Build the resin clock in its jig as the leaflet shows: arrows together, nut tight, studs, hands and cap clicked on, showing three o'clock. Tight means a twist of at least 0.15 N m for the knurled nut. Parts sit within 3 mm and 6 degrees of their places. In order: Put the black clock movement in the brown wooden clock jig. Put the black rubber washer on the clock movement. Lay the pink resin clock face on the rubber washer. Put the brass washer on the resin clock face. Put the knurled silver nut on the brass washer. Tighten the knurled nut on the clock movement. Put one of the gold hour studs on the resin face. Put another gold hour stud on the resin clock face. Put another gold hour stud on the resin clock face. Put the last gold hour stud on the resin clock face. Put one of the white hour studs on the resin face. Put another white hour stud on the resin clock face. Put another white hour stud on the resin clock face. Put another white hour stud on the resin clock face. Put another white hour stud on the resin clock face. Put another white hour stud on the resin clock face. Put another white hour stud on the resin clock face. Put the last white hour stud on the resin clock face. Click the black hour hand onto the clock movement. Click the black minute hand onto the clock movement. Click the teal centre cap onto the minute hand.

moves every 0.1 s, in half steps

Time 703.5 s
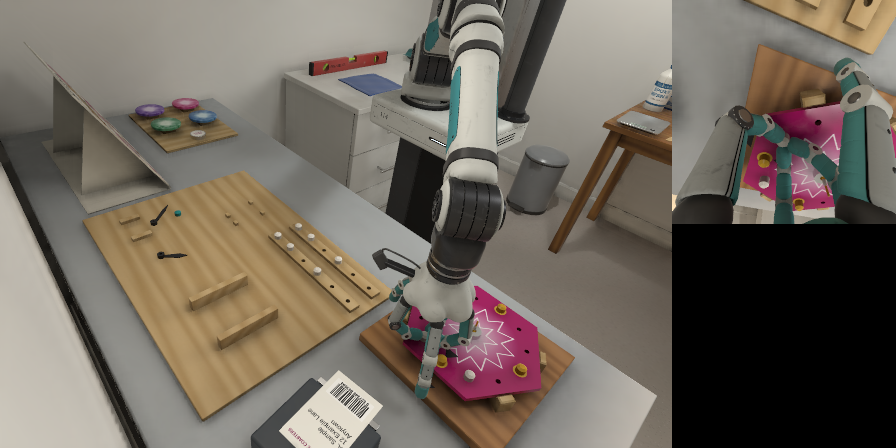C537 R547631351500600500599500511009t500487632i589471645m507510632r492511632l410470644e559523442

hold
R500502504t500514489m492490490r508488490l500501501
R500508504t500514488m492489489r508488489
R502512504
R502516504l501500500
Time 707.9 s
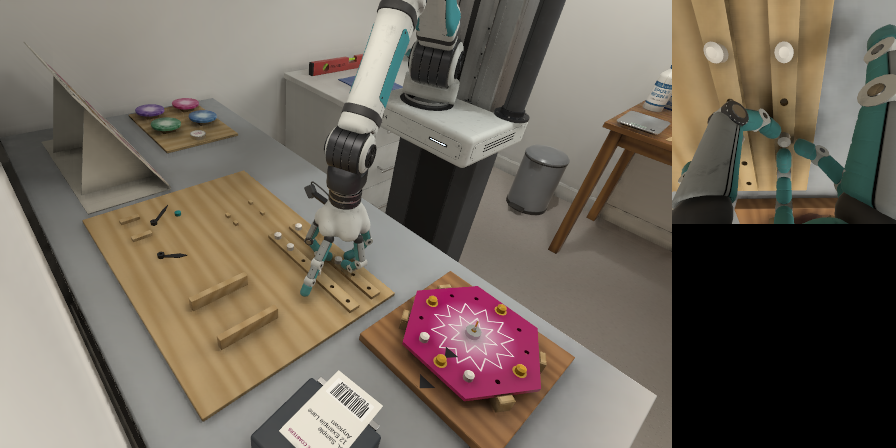C537 R513639402501600500597500478024t500480633i612463629m512516632r488516632l388464630e543501464

hold
hold
Rt500502500m499499500r501499500
Rt500505500m497496500r503496500
Rt500505500
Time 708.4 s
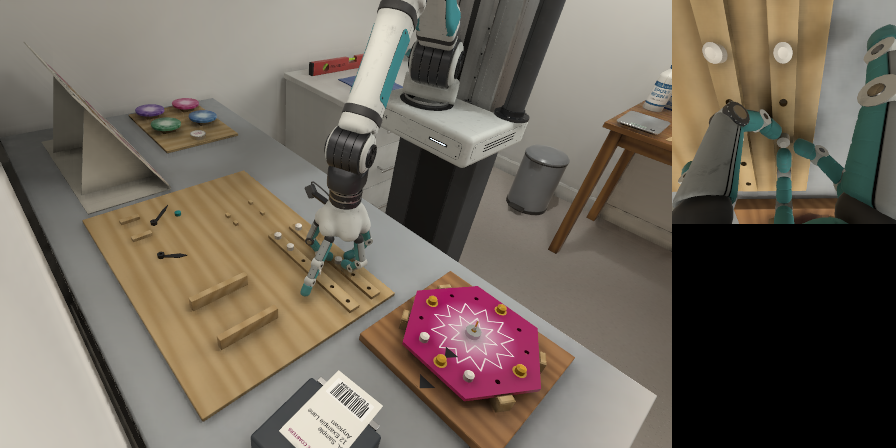C537 R513639402500600500597500478021t500482633i612463629m511515632r489515633l388464630e543501464

Rt500505500m497496500r503496500
Rt500505500m497496500r503496500
Rt500505500m497496500r503496500
R500498502t500501499m500500499r501499499
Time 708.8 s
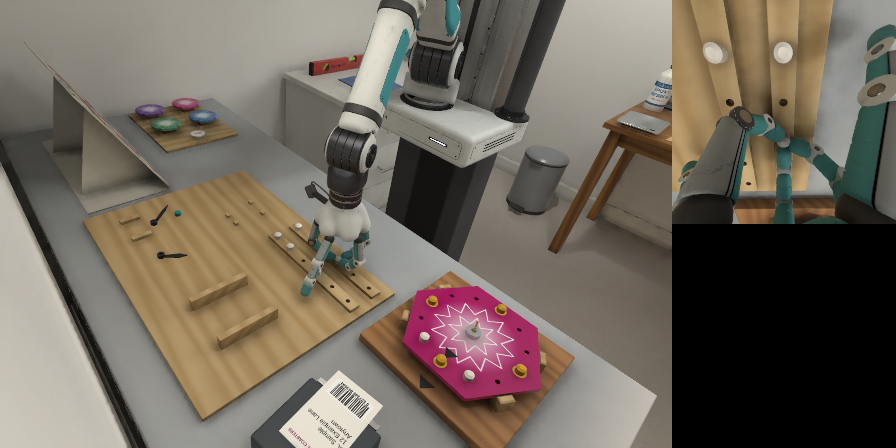C537 R513639402500600500597500478011t500487634i612463629m508511633r491512634l388464630e543501464

Rt500505495i499501502m497496496r503496496l502501502
Rt500510491i497501503m494493493r506492492l505502505
Rt500513489i494502505m493490491r507489490l506502505
Ri494502505l506502505
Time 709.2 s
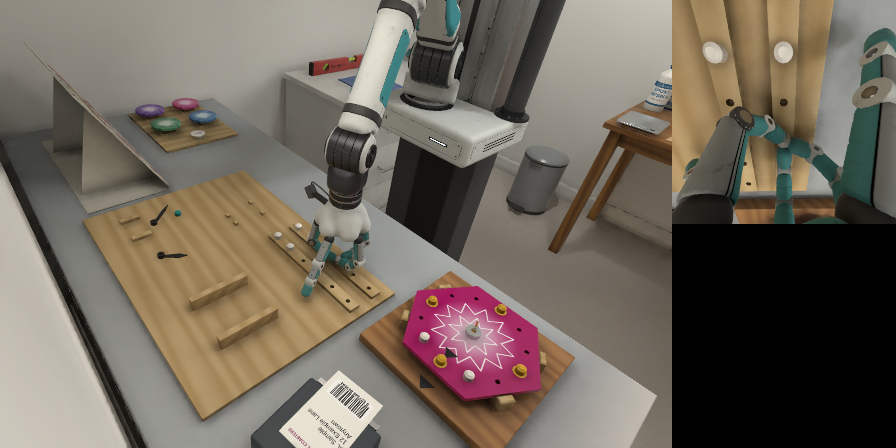C537 R513639402500600500597500478010t500488632i610465632m508511632r492511632l391465633e543501464

Ri494502505l506502505
Ri494502505l506502505
Ri494502504l506502504
Ri494502504
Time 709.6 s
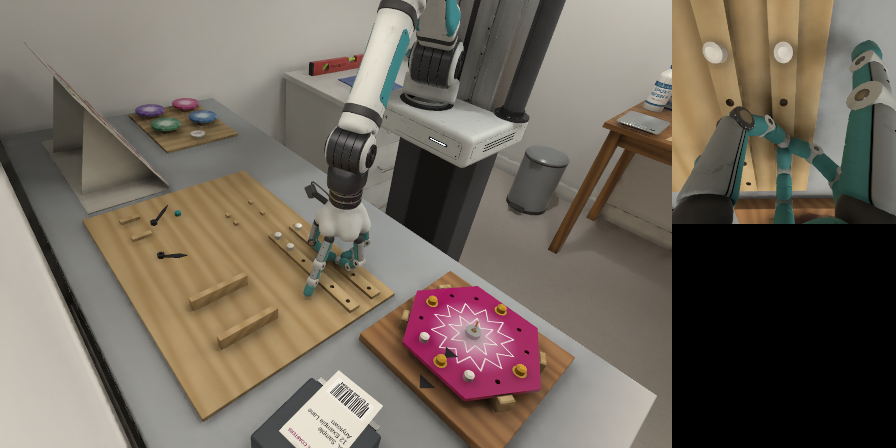C537 R513639402500600500597500478010t500488632i602467638m508511632r492511632l399467639e543501464

R500496502i493502504l503501502
R500486502i493502504l505501503
R502476500i493502504l506502503
R510464491i493502504l503501502
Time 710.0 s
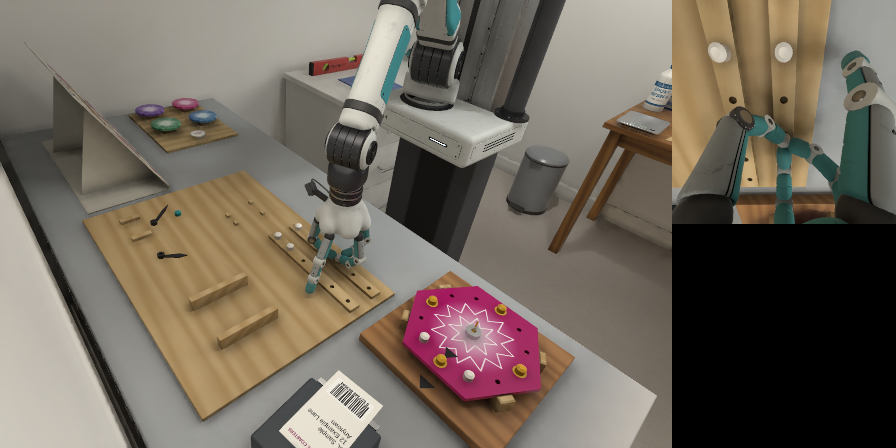C537 R513637402500600500597500478010t500488632i594469642m508511632r492511632l405469642e544500465

R521458479l503501501
R538466460l503501501
R553480441500502500500
R562488430m493491492l503501501
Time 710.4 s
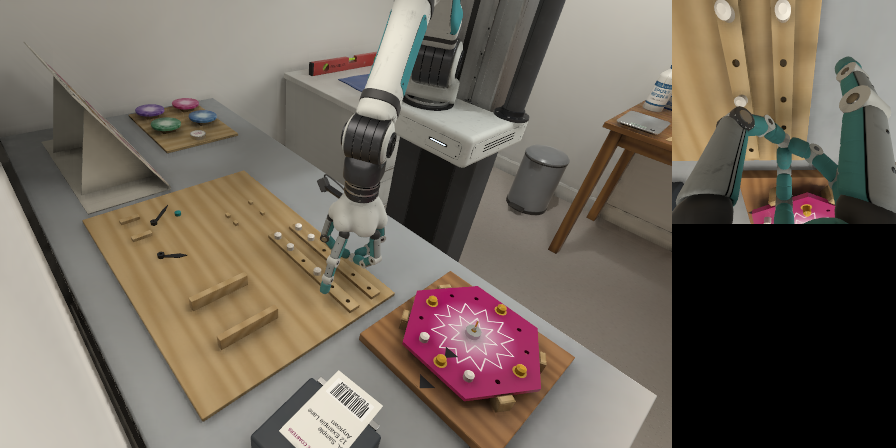C537 R521630393500600500597500477010t500488632i590471645m508511632r492511632l409470644e548500464

R566486426
R568486426498500500500
R568486424
R566486426
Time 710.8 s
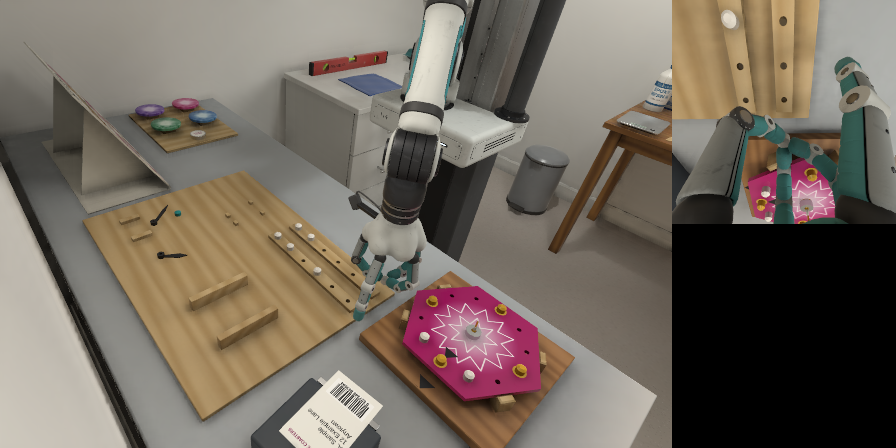C537 R535628377500600500597500477010t500488632i590471645m508511632r492511632l410471645e554505457

R562488430
R553490441
R542494456498502500500
R525504475
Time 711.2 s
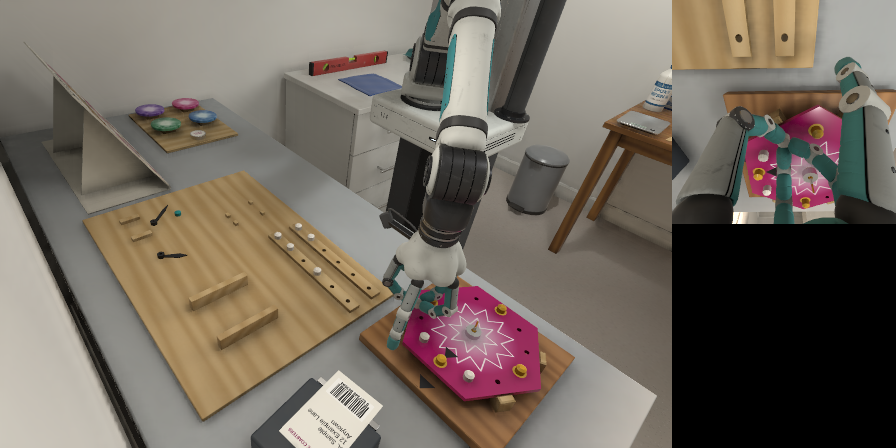C537 R546626363500600500597500476010t500488632i590471645m508511632r492511632l410471645e559511450

R509512489
R502508498
hold
hold
hold
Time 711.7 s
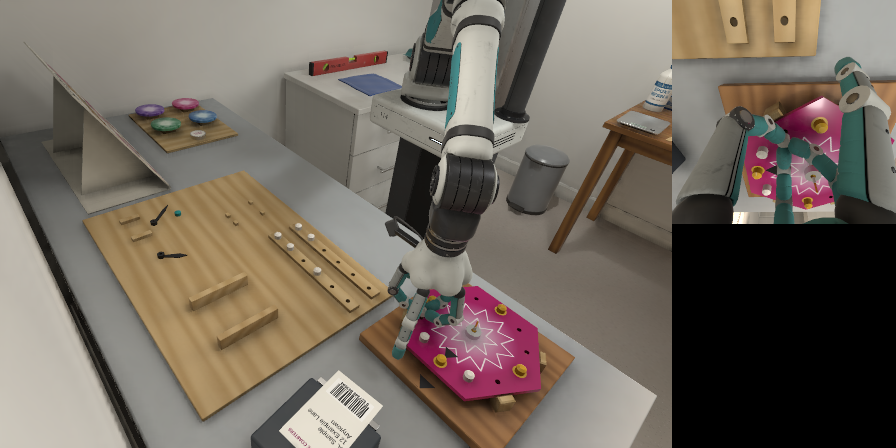C537 R548628362500600500597500476010t500488632i590471645m508511632r492511632l410471645e560512449

R502504504
R502508506
R502510506
R500508504
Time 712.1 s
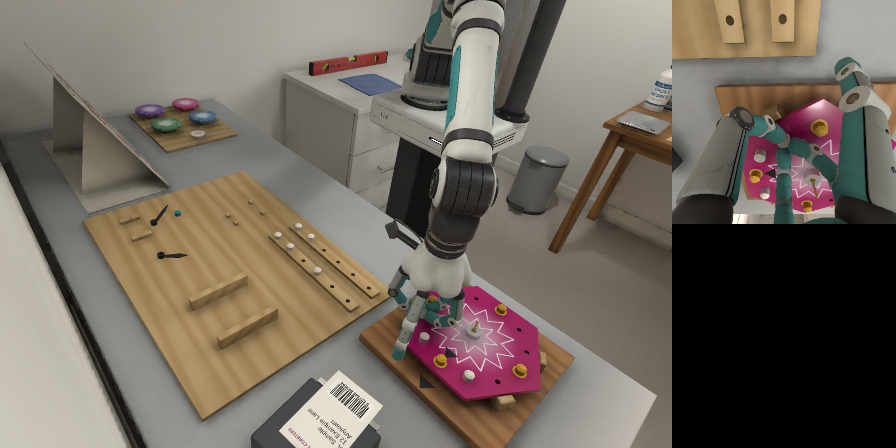C537 R548630362500600500597500476010t500488632i590471645m508511632r492511632l410471645e560513448

R500504502
R500500502
hold
hold
R500502502t500514488m492489490r509488489
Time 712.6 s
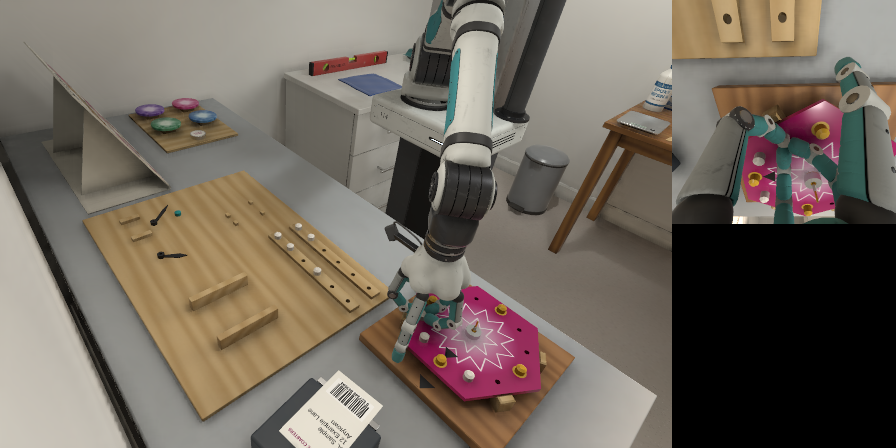C537 R548631362500600500597500476010t500488632i590471645m507511632r492511632l410471645e560513448

R500508502
R500512504t500515488
R500516504
R500518504
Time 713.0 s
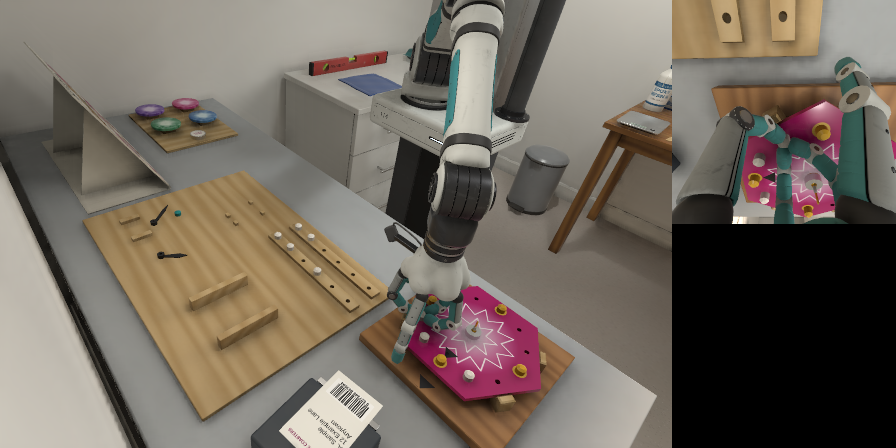C537 R548631362500600499597500476010t500488632i590471645m508511632r492511632l410471645e560514448

hold
R502508504
R500500504
R500496504
R500492504
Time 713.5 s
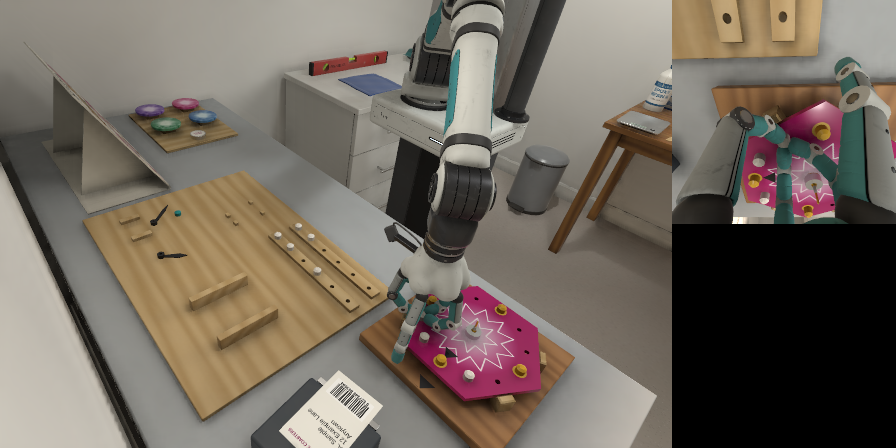C537 R548631362500600500597500476010t500488632i590471645m508511632r492511632l410471645e560514448

R502490504
hold
R500494502
hold
Rt500511490m494491491r507490491
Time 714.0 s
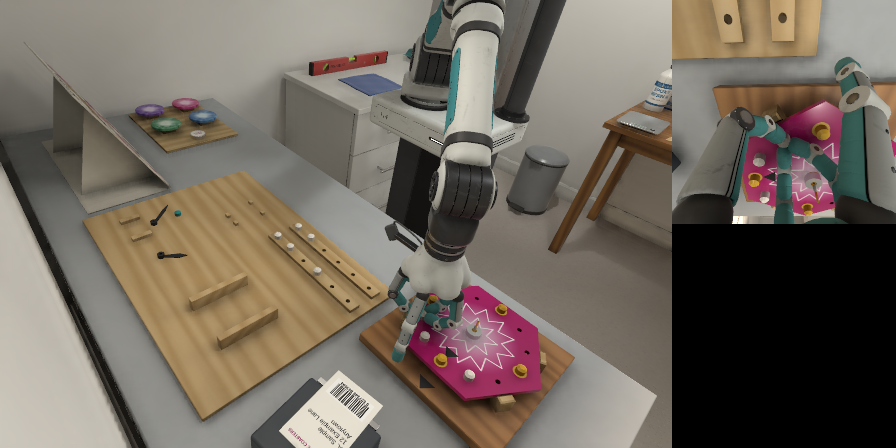C537 R548631362500600500597500476010t500489633i590471645m508511632r492512633l410471645e560513448

R500500502t500504497m498497497r502496497
R500502502t500499500m500501500r499500500
Rr500501500
R500500504t500499500m500501500r500501500
Rm501501500r500501500
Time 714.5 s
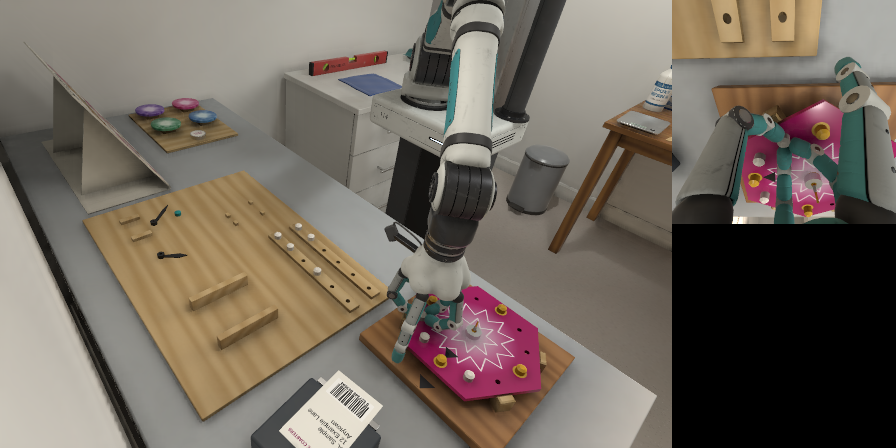C537 R548631362500600500597500476013t500487633i590471645m508512632r491513633l410471645e560513448

Rt500497500m502503500r498502500
R500496502t500492499i508498496m504506500r496505499l492497496
R500492502i513496492m503504500r496505499l487496493
R500482502t500496500i513496492m502502500r498502500l487496492
